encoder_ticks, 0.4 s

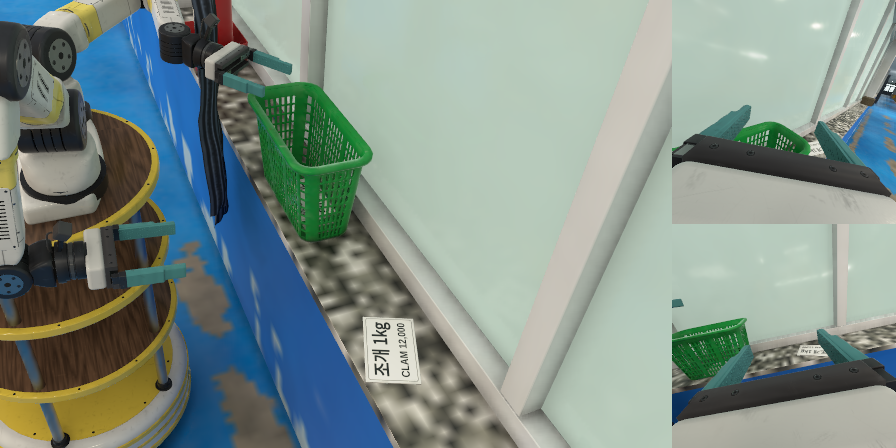R joints 100 33 -9 138 77 93 -4, 237 -483 996, 99 -6 -8, -6 -100 4, 110. L joints 48 77 86 144 8 -46 90, 546 -121 1100, 66 -75 -7, -75 -66 -2, 110. Camera 127 -1339 1758, 34 69 -64, 92 -39 6
3190,2423,1948,3624,2924,3106,2002,110,2598,2926,3029,3687,2134,1528,3069,110

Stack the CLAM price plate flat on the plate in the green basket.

3160,2417,1956,3626,2964,3073,2013,110,2604,2904,3027,3690,2148,1557,3060,110
